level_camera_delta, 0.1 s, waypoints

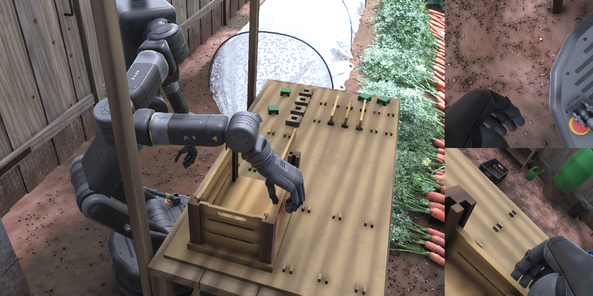R 140 708 788, -2 100 1, 98 3 -18, 16, tips 15 31 124, 21 62 125, 4 62 125, -12 63 121, -28 64 109. L -210 1260 1679, -61 76 -22, -72 -65 -24, 42, tips 15 -18 125, 21 -75 125, 4 -75 125, -12 -76 122, -27 -78 109. Base. Camera 1672, -1 57 82, 100 1 0

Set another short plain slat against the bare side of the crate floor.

R500483501501500500501t500501500i500500500m500500500r500500500l500500500 L500500500499501500499t500500499i500500500m500500500r500500500l500500500 B500500500
